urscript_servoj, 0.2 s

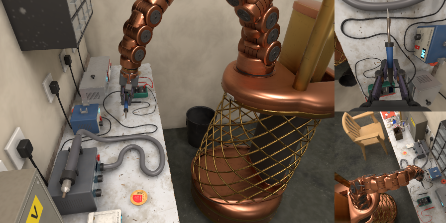R joints -26 13 24 23 -60 13 -54, 618 55 95, 20 -1 -98, 98 0 20, 14. Torso joints 589. Camera 555 885 645, -11 -80 -60, -99 14 -1
servoj([-0.4531, 0.2255, 0.4210, 0.4086, -1.0477, 0.2286, -0.9353])
rq_move(219)
set_torso([0.589])

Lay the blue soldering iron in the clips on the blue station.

servoj([-0.4650, 0.2284, 0.4028, 0.3949, -1.1051, 0.1927, -0.8743])
rq_move(255)
